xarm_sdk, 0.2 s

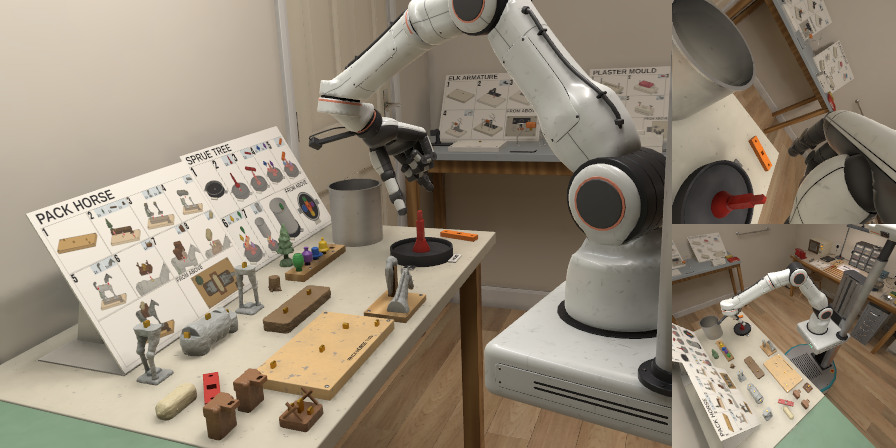R 598 -292 963, -40 -14 -91, 20 -98 7, 99, tips 21 -15 175, 22 148 176, 9 62 105, -14 57 94, -30 55 84. Base. Camera -245 974 1341, 62 -73 -27, -77 -63 -8
arm.set_servo_cartesian([597.5, -291.8, 962.6, 175.6, 24.8, 9.5])
arm.set_gripper_position(617)
arm.move_thumb(21.5, -15.3, 175.2)
arm.move_index(21.5, 148.2, 176.1)
arm.move_middle(9.2, 61.6, 105.1)
arm.move_ring(-13.8, 57.1, 93.5)
arm.move_little(-30.5, 55.2, 84.2)
base.move(0.0, 0.0, 0.0)

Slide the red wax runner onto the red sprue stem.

arm.set_servo_cartesian([597.3, -286.3, 978.7, 176.8, 24.6, 16.0])
arm.set_gripper_position(500)
arm.move_thumb(21.5, -1.3, 176.2)
arm.move_index(21.5, 132.2, 178.1)
arm.move_middle(9.2, 62.0, 104.9)
arm.move_ring(-13.9, 57.0, 93.5)
arm.move_little(-30.2, 55.6, 84.2)
base.move(0.0, 0.2, 0.0)
